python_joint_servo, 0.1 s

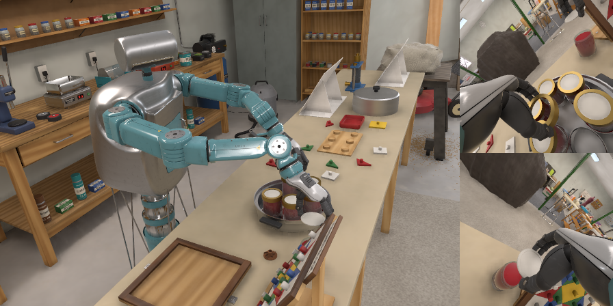R joints 95 34 -87 48 60 -64 50, 707 -386 192, 0 0 -100, 87 -50 0, 63, tips 15 6 124, 24 84 125, 6 84 125. L joints 88 -1 -82 64 49 -69 52, 608 -75 169, 0 0 -100, -96 28 0, 66, tips 14 -5 124, 23 -86 125, 6 -86 125. Torso joints 302. Base. Camera 744 -1240 818, -26 86 -44, 96 25 -8
right.servo_j([1.657, 0.598, -1.523, 0.842, 1.050, -1.114, 0.881])
right.gripper.move(0.063)
right.move_thumb(0.015, 0.006, 0.124)
right.move_index(0.024, 0.084, 0.125)
right.move_middle(0.006, 0.084, 0.125)
left.servo_j([1.537, -0.022, -1.432, 1.112, 0.856, -1.202, 0.916])
left.gripper.move(0.066)
left.move_thumb(0.014, -0.005, 0.124)
left.move_index(0.023, -0.086, 0.125)
left.move_middle(0.006, -0.086, 0.125)
torso.move(0.302)
base.move(0.000, 0.000, 0.000)

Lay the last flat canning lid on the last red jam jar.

right.servo_j([1.624, 0.591, -1.522, 0.825, 1.037, -1.081, 0.887])
right.gripper.move(0.059)
right.move_thumb(0.016, 0.009, 0.124)
right.move_middle(0.006, 0.083, 0.125)
left.servo_j([1.537, -0.022, -1.432, 1.110, 0.857, -1.202, 0.915])
left.gripper.move(0.051)
left.move_thumb(0.016, -0.041, 0.118)
left.move_index(0.022, -0.068, 0.123)
left.move_middle(0.005, -0.068, 0.121)
